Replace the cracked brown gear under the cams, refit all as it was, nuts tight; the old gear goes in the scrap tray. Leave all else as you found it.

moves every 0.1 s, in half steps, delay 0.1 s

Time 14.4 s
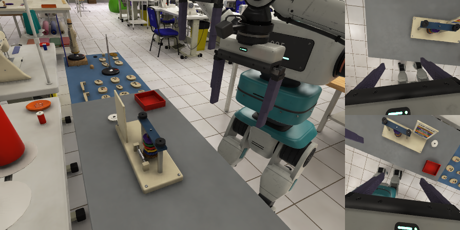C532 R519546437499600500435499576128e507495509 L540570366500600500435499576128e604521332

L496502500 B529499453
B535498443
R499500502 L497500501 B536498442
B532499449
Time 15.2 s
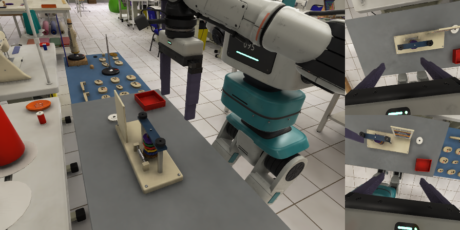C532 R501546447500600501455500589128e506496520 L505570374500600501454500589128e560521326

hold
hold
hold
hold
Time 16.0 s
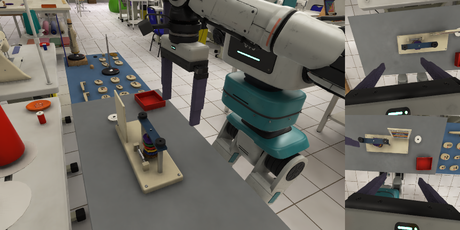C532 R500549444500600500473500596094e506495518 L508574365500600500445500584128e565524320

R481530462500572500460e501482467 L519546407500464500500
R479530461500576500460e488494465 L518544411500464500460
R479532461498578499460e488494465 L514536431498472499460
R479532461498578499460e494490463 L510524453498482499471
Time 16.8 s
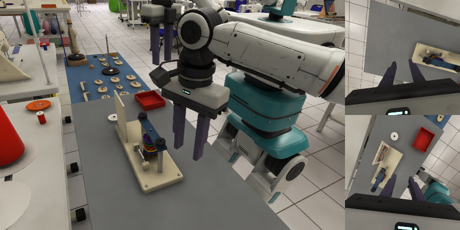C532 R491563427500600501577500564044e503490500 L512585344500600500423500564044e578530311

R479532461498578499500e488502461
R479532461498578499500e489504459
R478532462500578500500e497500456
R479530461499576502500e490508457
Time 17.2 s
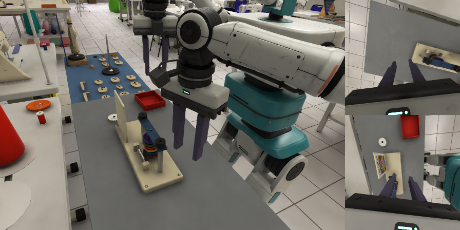C532 R486570418501600501600499510044e502490491 L512585344500600500423500564044e578530311

R480532459499576502500e487512458
R479532461498578499500e484516461
R479532461498578499500e486516460
R479532461499578502500e484522461
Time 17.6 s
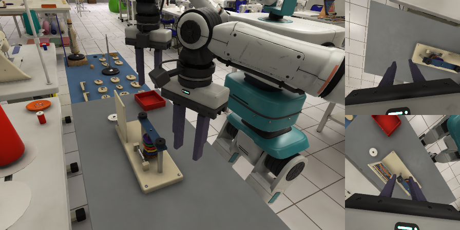C532 R482577409501600500589499454044e498494481 L512585344500600500423500564044e578530311

R482534464500578500500e488520461
R482534469500576500500e487522467
R486536475499574502500e488522474
R489538481499570502500e485524481
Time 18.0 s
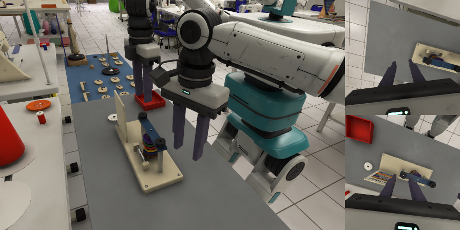C532 R478585402500600500549500413044e495499473 L512585344500600500423500564044e578530311

R494534490500554500500e490518488
R498524495498536499500
R500512500500518500500
R502502501500506500500
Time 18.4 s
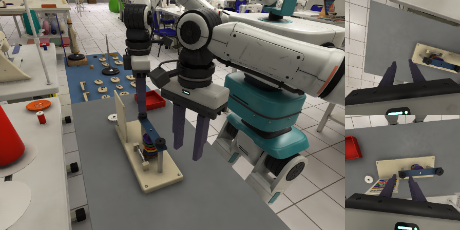C532 R478590401500600500521500402044e494501471 L512585344500600500423500564044e578530311

R500500500
hold
hold
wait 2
R500504500500510500500
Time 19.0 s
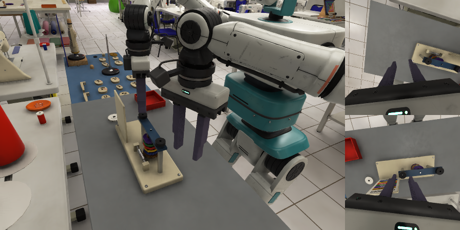C532 R478590401500600500521500402044e494501471 L512585344500600500423500564044e578530311

R500512500500524500500e493508501
R501520498500542500500e489514499
R501528498500556500500e494510495
R503530499500560500500e491514496
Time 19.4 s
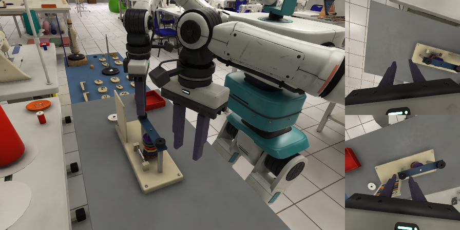C532 R477594401500600500492500400044e493503471 L512585344500600500423500564044e578530311

R503530499500560500500e491514496
R500524500500548500500e492514498
R500516500500532500460e490516502
R500508500500516500460
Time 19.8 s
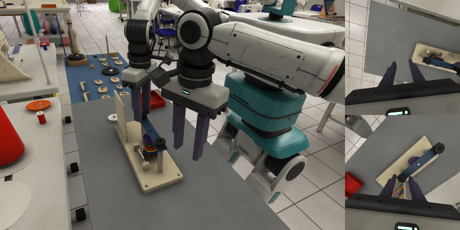C532 R478599401500600500457500410044e491507471 L512585344500600500423500564044e578530311

R500500500500504500460
R500498500500500500468
L500500500
hold
R499498497500492500500
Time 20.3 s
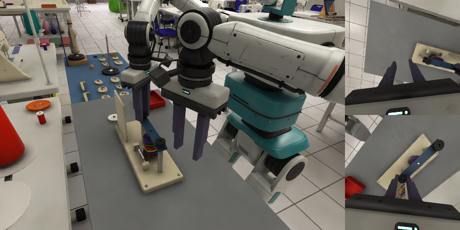C532 R478600401500600500455500411028e490507471 L512585344500600500423500564044e578530311

R499498497500452500500
R499498497499410502500
R499498497499390502500
R499498497500388500500
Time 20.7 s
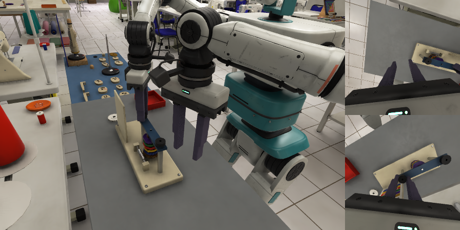C532 R478600401500600500509500400028e488511472 L512585344500600500423500564044e578530311

R499498497500388500500
R499498497500388500500e489520508
R499498497499388502500
R499498497499388502500
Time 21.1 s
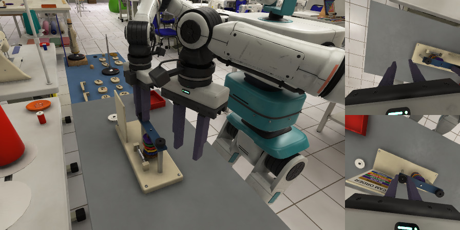C532 R478600401500600501580500440028e485516474 L512585344500600500423500564044e578530311

R499498497500390500500
R498498499499390502500e494514504
R498498499499388502500
R498498499499388502500
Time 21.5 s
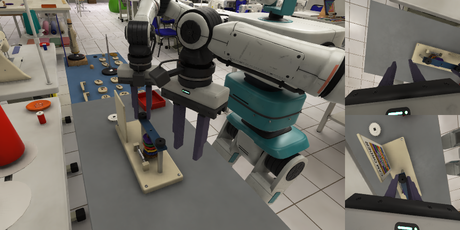C532 R478600401500600501600500508028e484519474 L512585344500600500423500564044e578530311

R498498499499388502500
R498498499499388502500e496512504
R498498499499388502500
R496498498499388502500
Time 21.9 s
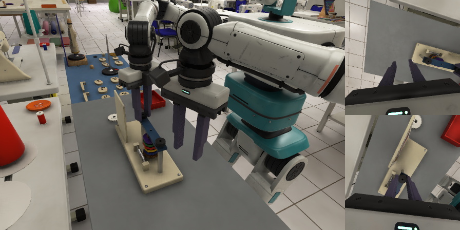C532 R478600401500600501551499586028e482524475 L512585344500600500423500564044e578530311

R496498498499388502500
R496498498497390501500e496510503
R496498498497390501500
R497498496497388501500
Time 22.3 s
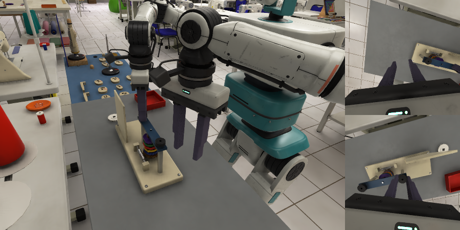C532 R478600401500600501471499596028e481527476 L512585344500600500423500564044e578530311

R497498496497388501500
R497498496497396501500
R497498496498434499500
hold
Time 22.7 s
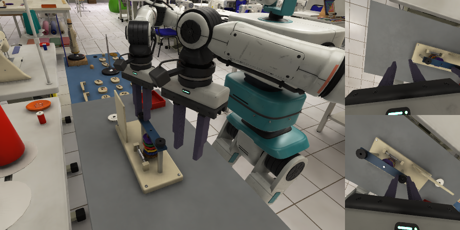C532 R478599401500600501418499557028e481529476 L512585344500600500423500564044e578530311

hold
hold
R500500500500500500500
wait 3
R499500497500506500512
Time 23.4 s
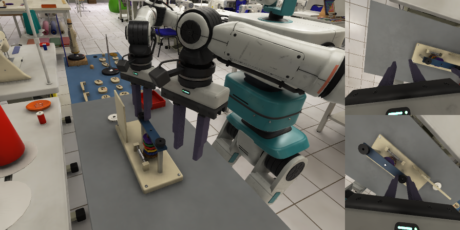C532 R478599401500600501415499553028e481530476 L512585344500600500423500564044e578530311

R497498496498520499500
R497498496498554499500
R501498498498590499500
R503500499500606500500
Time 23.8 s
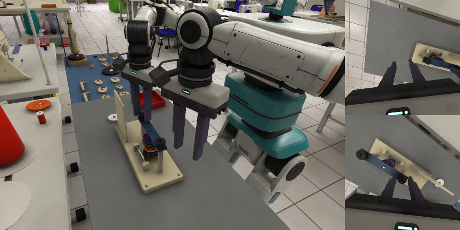C532 R478599401500600500434500575040e481529476 L512585344500600500423500564044e578530311

R500500500500610500500
R500502500500610500500e504484500
R500502500500610500500
R500500500501608498500
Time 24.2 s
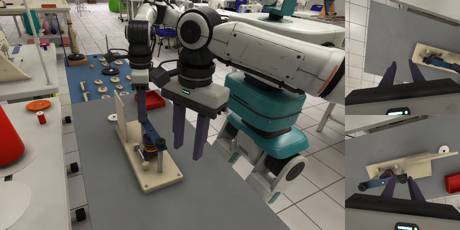C532 R478599401499600500510500600040e482526476 L512585344500600500423500564044e578530311

R500500500499608497500
R500500500498610499500e505480503
R500498500500610500500
R502498501500608500500
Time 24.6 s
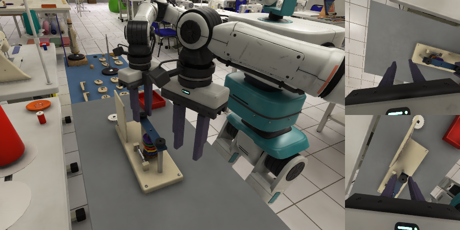C532 R478599401500600500580500561040e483523475 L512585344500600500423500564044e578530311

R500500500500608500500
R499500502500610500500
R500500500500610500500e508480497
R500500500498610499500
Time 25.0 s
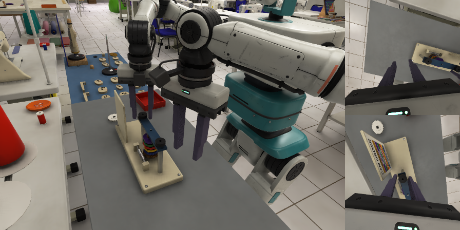C532 R478599401500600500599500483040e484519475 L512585344500600500423500564044e578530311

R500500500498610499500
R500500500500608500500
R502500501501608498500e512476490
R500500500500610500500
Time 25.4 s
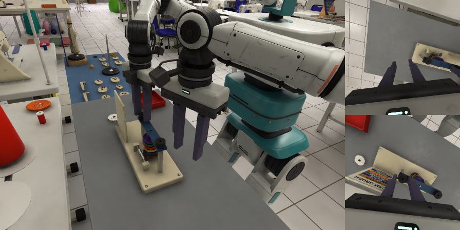C532 R478599401500600500555500417040e486515474 L512585344500600500423500564044e578530311

R500500500500610500500
R500500500500608500500
R498500499500608500500
R500500500498610499500e516474490
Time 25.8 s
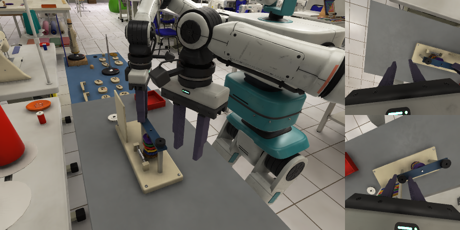C532 R478599401499600500476500403040e488510472 L512585344500600500423500564044e578530311

R500500500499610497500
R500498500501608498500
R500500500500602500460
R500500500500570500500
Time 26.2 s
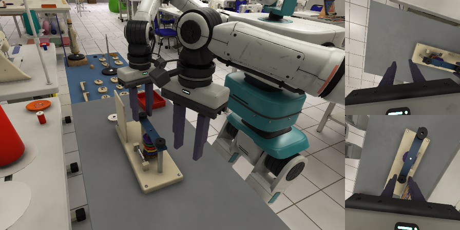C532 R478599401500600500418500443040e491506470 L512585344500600500423500564044e578530311

R500500500500526500500
R500500500500464500500
R498500499500414500500
R498500499499392502500
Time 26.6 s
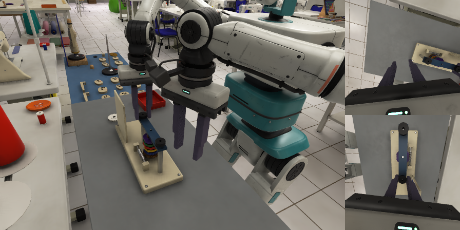C532 R478599401500600500412500452029e491507470 L512585344500600500423500564044e578530311

R498500499499388502500
R496500498499386502500
R496500498499388502500e487520507
R496500498499388502500
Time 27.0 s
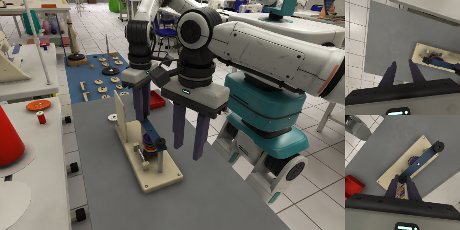C532 R478599401500600500477501403028e487512473 L512585344500600500423500564044e578530311

R496500498499388502500
R496500498499388502500
R497500496499388502500
R497500496499388502500e493516505
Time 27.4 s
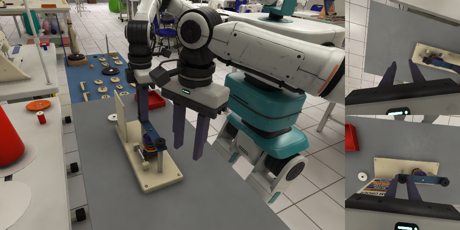C532 R478599401500600501548500413028e485516474 L512585344500600500423500564044e578530311

R497500496497388501500
R497500496497388501500
R498500495497388501500
R498500495497388501500
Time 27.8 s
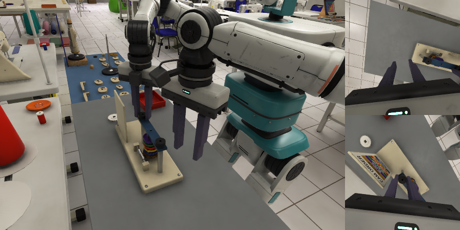C532 R478599401500600501599500488028e483521475 L512585344500600500423500564044e578530311

R498500495497390501500e496512504
R500500496497390501500
R500500496497388501500
R500498496498388499500
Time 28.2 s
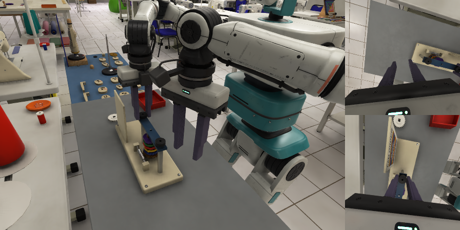C532 R478599401500600501576500565028e482524475 L512585344500600500423500564044e578530311

R500498496498388499500
R500498496498388499500e496510503
R502498496498388499500
R502498496498388499500
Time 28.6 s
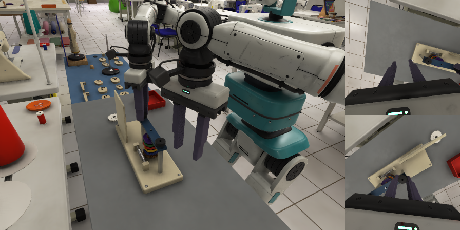C532 R478599401500600501502499600028e481527476 L512584344500600500423500564044e578530311

R501498498498388499500
R501498498498388499500
R501498498500396500500e499506502
R501498498500434500500
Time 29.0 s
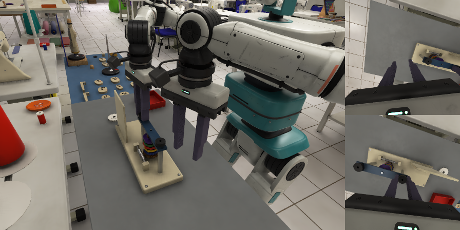C532 R478599401500600501428499569028e481530476 L512585344500600500423500564044e578530311

hold
hold
hold
R500498500498506499511
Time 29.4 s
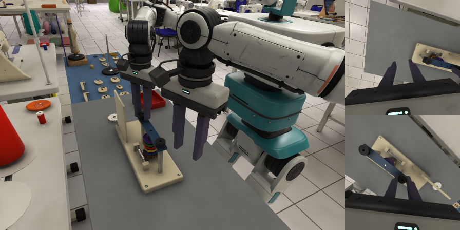C532 R478599401500600501416500554028e481530476 L512585344500600500423500564044e578530311

R500498500498518499500
R500498500500554500500
R500500500500590500500
R500502500498606499500
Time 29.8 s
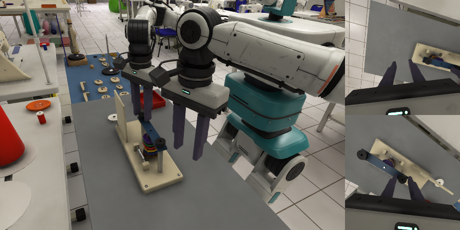C532 R478599401499600500434499575039e481529476 L512585344500600500423500564044e578530311

R500500500498608499500e504484502
R500500500501608498500
R500500500501610498500
R500502500498610499500
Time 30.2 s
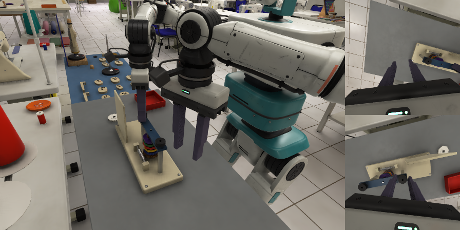C532 R478599401500600501509500600039e481526475 L512585344500600500423500564044e578530311

R500500500498610499500e504484500
R502500501500610500500
R501500498500608500500
R500500500501608498500
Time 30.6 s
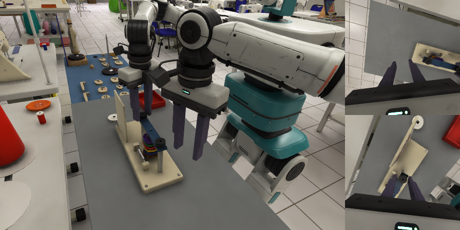C532 R478599401499600500580500561039e482523475 L512585344500600500423500564044e578530311

R500498500498610499500
R500500500500610500500e507478499
R500500500500608500500
R498500499500608500500
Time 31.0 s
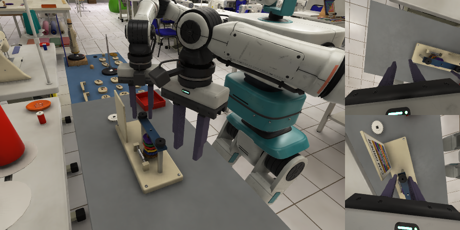C532 R478599401500600500599500483039e484519475 L512584344500600500423500564044e578530311

R500502500500610500500
R500500500500610500500
R502500501498610499500e511476496
R500498500498610499500
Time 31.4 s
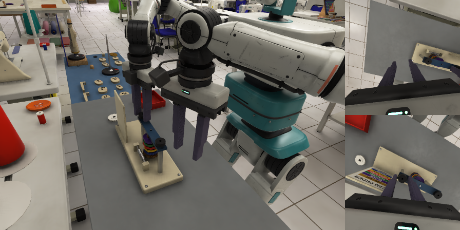C532 R478599401500600500555500416039e485515474 L512585344500600500423500564044e578530311

R500498500500608500500
R500500500501608498500
R500500500501610498500
R500500500500610500500e516474490
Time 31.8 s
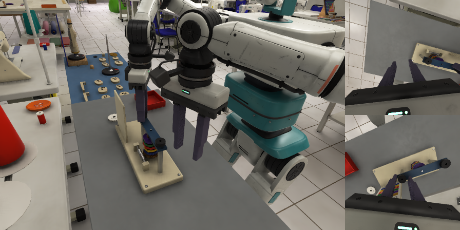C532 R478599401500600500476500403039e488511472 L512585344500600500423500564044e578530311

R500500500500608500500
R500500500500608500500
R500500500500602500460
R500500500500570500500
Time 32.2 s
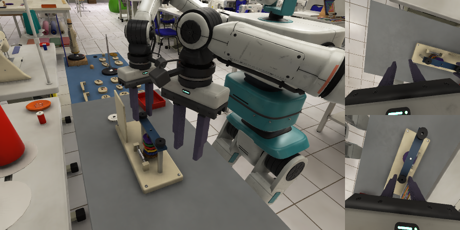C532 R478599401500600500418500443039e491507471 L512585344500600500423500564044e578530311

R500498500500526500500
R500500500500464500500
R498500499500414500500
R498500499500392500500
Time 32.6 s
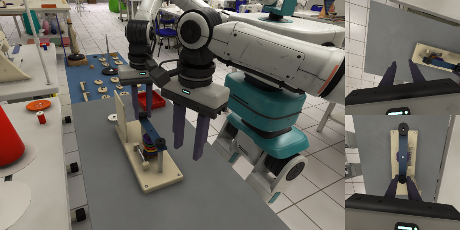C532 R478599401500600500413500451028e490507471 L512585344500600500423500564044e578530311

R498500499500388500500e486520511
R496500498499388502500
R496500498499388502500
R496500498499386502500
